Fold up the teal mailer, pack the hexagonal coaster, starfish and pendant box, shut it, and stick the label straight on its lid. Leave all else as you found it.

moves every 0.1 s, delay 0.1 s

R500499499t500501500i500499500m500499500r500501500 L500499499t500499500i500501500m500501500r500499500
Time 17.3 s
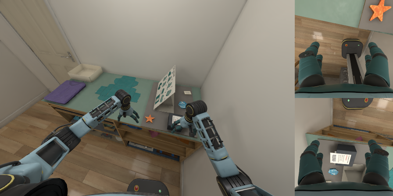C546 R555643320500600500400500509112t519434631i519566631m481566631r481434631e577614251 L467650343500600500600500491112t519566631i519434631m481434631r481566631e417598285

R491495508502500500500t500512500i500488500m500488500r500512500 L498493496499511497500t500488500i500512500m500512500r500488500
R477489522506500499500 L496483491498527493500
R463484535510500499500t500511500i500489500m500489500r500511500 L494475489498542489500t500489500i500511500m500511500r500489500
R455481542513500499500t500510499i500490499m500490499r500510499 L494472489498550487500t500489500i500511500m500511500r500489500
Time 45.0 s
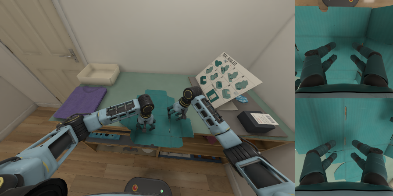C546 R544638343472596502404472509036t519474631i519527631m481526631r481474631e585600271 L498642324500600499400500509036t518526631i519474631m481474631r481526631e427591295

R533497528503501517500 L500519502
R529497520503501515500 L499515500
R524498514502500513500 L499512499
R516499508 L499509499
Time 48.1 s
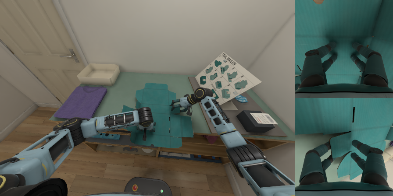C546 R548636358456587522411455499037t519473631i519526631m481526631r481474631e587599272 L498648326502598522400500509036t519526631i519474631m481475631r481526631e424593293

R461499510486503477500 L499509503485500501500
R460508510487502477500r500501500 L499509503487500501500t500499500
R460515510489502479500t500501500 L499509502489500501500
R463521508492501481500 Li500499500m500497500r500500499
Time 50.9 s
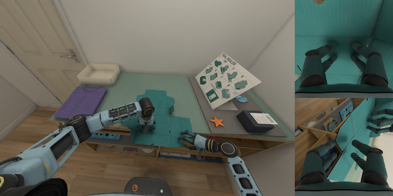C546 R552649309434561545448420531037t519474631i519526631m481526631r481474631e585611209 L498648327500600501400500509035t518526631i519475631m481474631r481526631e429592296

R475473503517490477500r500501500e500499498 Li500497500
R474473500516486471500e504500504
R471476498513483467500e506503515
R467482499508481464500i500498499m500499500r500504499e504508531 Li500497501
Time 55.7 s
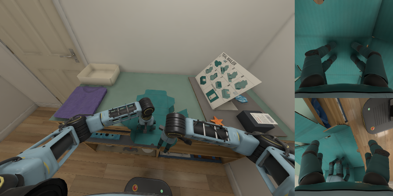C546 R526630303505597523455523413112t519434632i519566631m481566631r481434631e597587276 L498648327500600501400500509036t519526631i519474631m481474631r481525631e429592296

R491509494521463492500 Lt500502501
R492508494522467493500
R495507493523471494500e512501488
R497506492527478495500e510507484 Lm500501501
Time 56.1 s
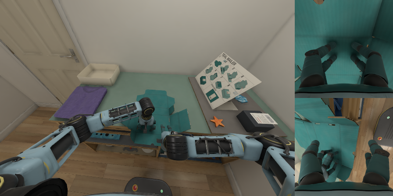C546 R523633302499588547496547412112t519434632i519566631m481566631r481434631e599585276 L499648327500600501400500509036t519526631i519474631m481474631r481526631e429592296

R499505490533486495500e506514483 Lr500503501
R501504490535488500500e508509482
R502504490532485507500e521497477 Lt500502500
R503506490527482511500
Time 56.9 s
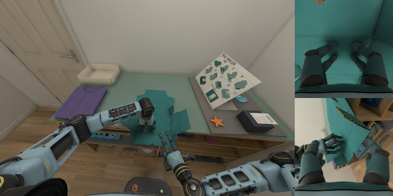C546 R523637296469540586513592462112t519434632i519566631m481566631r481434631e610586262 L498648327500600501400500509037t519527631i519474631m481475631r481526631e428592296

R504520503515493506500 Lt500500501
R504514513511495505500
R503507523
R502500527501499501500
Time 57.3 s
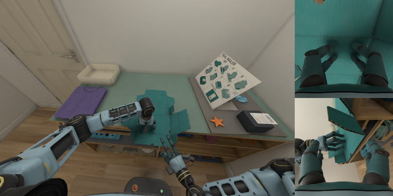C546 R524642298460522589509597480112t519434632i519566631m481566631r481434631e610589258 L498648327500600501400500509036t519526631i519474631m481474631r481526631e429592296

R501493526497501499500
R501487523492505497500 Li500496501
R499483520486510495500
R499482519480516494500
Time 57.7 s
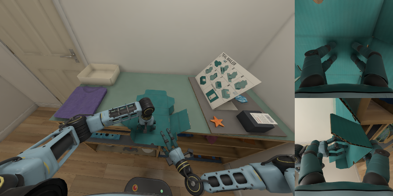C546 R525640305462526589510596475112t519434632i519567630m481566631r481434631e611587260 L498648327500600501400500509036t519526631i519473631m481474631r481526631e429592296

R498484520474521493500e487498524
R499488521469524493500i500496502 L498512499i500497501
R500491522466524494500i500494503
R501493523463523495500i500492504
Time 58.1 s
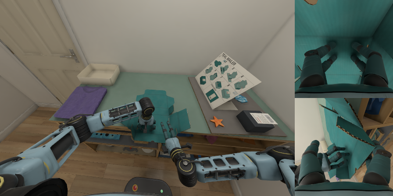C546 R526636312486554583506584447112t519434632i519571629m481566631r481434631e608586265 L498648327500600500400500509036t519526631i519474631m481474631r481526631e429592296

R502493524461520497500i500491504
R503493527460515499500i500491504
R503495531458509500500i500491504
R502498532460504502500 Lt499500501
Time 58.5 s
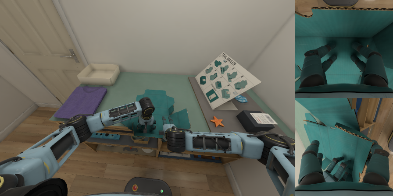C546 R528636319503584554494554416112t519434632i519567631m481567631r481434631e601584275 L498648327500600500400500509036t519526631i519473631m481474631r481526631e429592296

R501502530463502503500
R499507523468501504500
R499512515474501504500 Li500498501
R499517507481500503500
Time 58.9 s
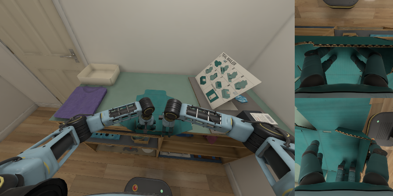C546 R529637327502599516491516402112t519434632i519566632m481566631r481434631e595580282 L498648327500600500400500508036t519526631i519473631m481474631r481526631e429592296

R499520500487500502500m500499501
R499523496492500501500
R499523493i500495501
R499524493
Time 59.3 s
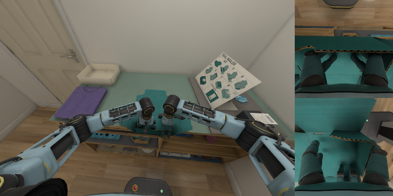C546 R528643326500600501491501400112t519434632i519565632m481566631r481434631e592581284 L499648327500600501400500508036t519526631i519473631m481474631r481526631e429592296

R499524494 Li500499501
R500522496i500498500
R501516498i500499500m500498500
R501511500i500501500 Lr500503500
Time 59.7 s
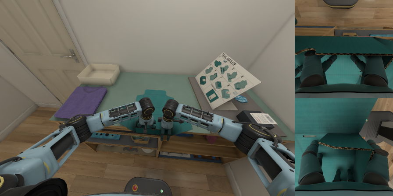C546 R528649325499600501491501400112t519433631i519562632m481567631r481433631e591584283 L499648327500600501400500508036t518526631i519473631m481474631r481526631e429592296

Rt500502500 Lt500501500
Rt500503500i500502500m500498501r500502501 Li500500501
Ri500501500
Rt500503501i500501500 L498509500t500501501
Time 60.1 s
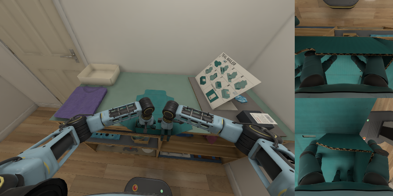C546 R528649325500600502491502400112t519432630i519565631m481566631r481433630e592584283 L499648327500600500400500509036t518526631i519473631m481474631r481527631e429592296

Rt500504501 L498492506
Rm500499500r500503501 L496474513i500500501
L493457524r500500501
Rt500504502 L489451530i500501500r500498500
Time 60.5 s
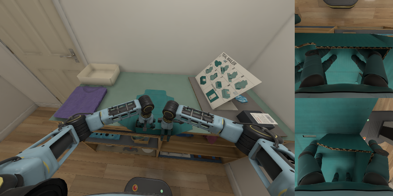C546 R528649324499600503491502400112t519433630i519566631m481565631r481433631e592584282 L498644329500600500400500509038t518527632i519473632m481474631r481528631e429591296

Rm500500501 L483457538t500499499i500501499
L479466545
Rr500502501 L477477551
Rt500504502m500499500 L476485554
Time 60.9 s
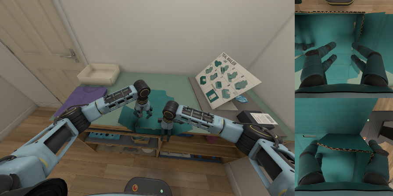C546 R528649324499600503491503400112t519433630i519566631m481567631r481434631e592584282 L492630342500600500400500509036t518526631i519474631m481474631r481527631e428584301

L477495553
L479502548
Rr500503501 L484511538
Rr500503502 L489518528
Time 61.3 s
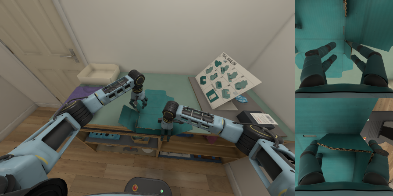C546 R528649324500600503491503400112t519434631i519566631m481566631r481434631e592584282 L484628360501600499400501509035t518526631i519474631m481474631r481527631e432577304

L494525516
L497528508
L500522503
Rm500499501
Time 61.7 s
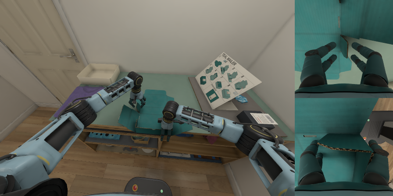C546 R528649324499600503491503400112t519434631i519566631m481566631r481434632e592584282 L483635364500600500400500509036t518526631i519474631m481474631r481527631e435578305

Ri500498501
Rr500502501
hold
Rr500503500
Rt499504502i500499500m500498500
hold
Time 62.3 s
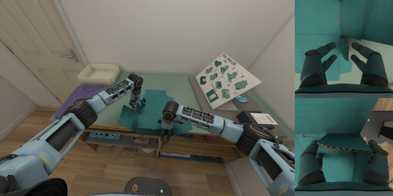C546 R528649324499600503491503400112t519434631i519566631m481567631r481434631e592584282 L483637364500600501400500509036t518526631i519474631m481474631r481527631e436579304

L499501501
hold
Rr500502501
L500501500
